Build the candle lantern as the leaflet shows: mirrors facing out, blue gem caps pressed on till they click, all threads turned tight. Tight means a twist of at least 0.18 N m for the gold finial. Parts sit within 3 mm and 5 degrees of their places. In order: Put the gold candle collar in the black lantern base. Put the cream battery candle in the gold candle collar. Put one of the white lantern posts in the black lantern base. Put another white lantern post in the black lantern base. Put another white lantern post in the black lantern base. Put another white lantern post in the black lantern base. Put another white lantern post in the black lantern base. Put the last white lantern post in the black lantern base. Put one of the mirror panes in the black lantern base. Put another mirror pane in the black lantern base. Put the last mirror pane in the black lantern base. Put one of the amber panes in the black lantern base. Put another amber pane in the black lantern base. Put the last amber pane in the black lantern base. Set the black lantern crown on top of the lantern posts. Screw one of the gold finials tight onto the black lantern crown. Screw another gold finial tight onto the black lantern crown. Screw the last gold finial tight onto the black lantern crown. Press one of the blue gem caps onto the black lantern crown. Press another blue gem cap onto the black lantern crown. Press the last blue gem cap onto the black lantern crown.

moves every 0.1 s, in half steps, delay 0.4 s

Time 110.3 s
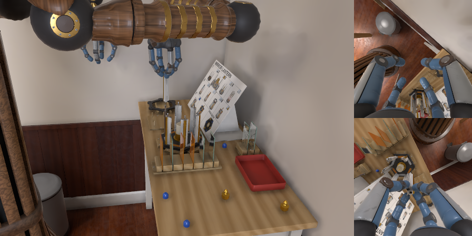C526 R484597546500600500457500590018t500475678i511499678m499512678r474501678e538531457 L402600612501600500495500600066t500543679i542500679m500458679r458500679e300540594

hold
hold
R501502498501504502500
R501504496501506502500t499519490i479503486r526493485
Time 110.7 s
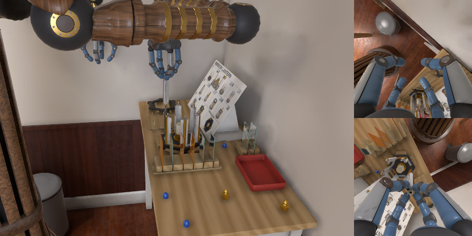C526 R484597546500600499457501590018t500475678i511499678m499512678r474501678e538532457 L402600612501600500495500600066t500543679i542500679m500458679r458500679e300540595

R501508496
R501512496
R499514496e499500502
R499512496e499500502
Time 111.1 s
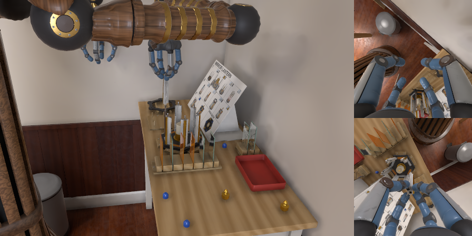C526 R484598546499600499459500591018t500474679i511499678m499512679r474500678e538533456 L402600612501600500495500600066t500543679i542500679m500458679r458500679e300540595

R499506498
Rt499519489
hold
R499498496
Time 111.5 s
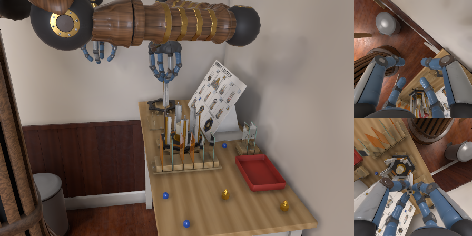C526 R484601546499600499459500591018t500474679i511500678m499512679r474500678e538533456 L402600612501600500495500600066t500543679i542500679m500458679r458500679e300540594

R499502496
R499520496
R501540496t499519489
R501562498t499519490i480503487m503477485r526493485
R499578496t499519490e494540500
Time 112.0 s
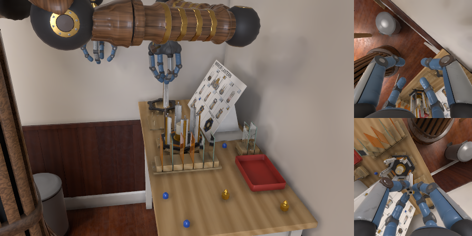C526 R484602546499600500459500591017t500475678i511500678m499512679r474500678e538534456 L402600612501600500495500600066t500543679i542500679m500458679r458500679e300540594

R499582496t499519490e492542500
R499580496t499519489r526492485e492542500
R499576496t499519489
R499566498t498519489
